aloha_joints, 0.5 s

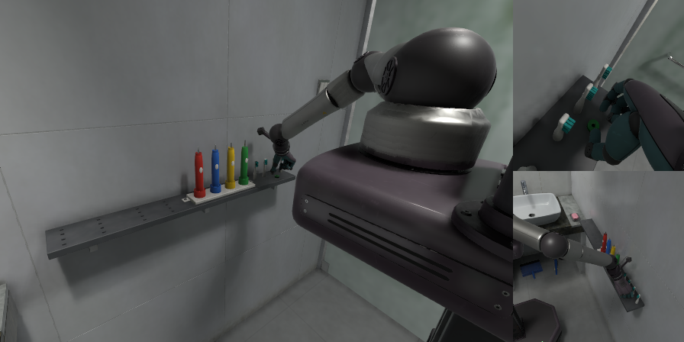R joints 55 87 46 68 61 -48 -53, 619 -373 27, 26 3 -97, 12 -99 0, 17, tips 17 24 107, 17 69 108, 6 44 74, -10 40 66, -22 39 59. Torso joints 929. Base. Camera -24 394 415, 66 -66 -37, -69 -72 6
[0.955, 1.522, 0.808, 1.181, 1.062, -0.840, -0.925, 0.18, 0.017, 0.024, 0.107, 0.017, 0.069, 0.108, 0.006, 0.044, 0.074, -0.010, 0.040, 0.066, -0.022, 0.039, 0.059, 0.929, 0.000, 0.000, 0.000]

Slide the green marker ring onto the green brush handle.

[0.950, 1.563, 0.811, 1.153, 1.029, -0.835, -0.915, 0.18, 0.017, 0.024, 0.107, 0.017, 0.069, 0.108, 0.006, 0.044, 0.074, -0.010, 0.040, 0.065, -0.021, 0.039, 0.059, 0.929, 0.000, 0.000, 0.000]
